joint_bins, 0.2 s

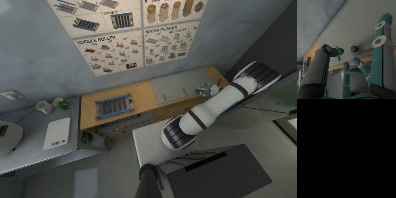R joints 76 53 91 58 66 59, 382 -473 887, 71 34 -61, -67 6 -74, 36, tips 0 -26 146, 107 -34 135, 16 21 146, -15 21 146, -111 -36 131. Torso joints 701. Base. Camera 5 163 1631, 49 -15 -86, -30 -96 0

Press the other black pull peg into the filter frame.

120 127 116 100 130 155 58 128 128 128 129 128 127 128 128 128 128 128 128 128 128 128 128 128 128 128
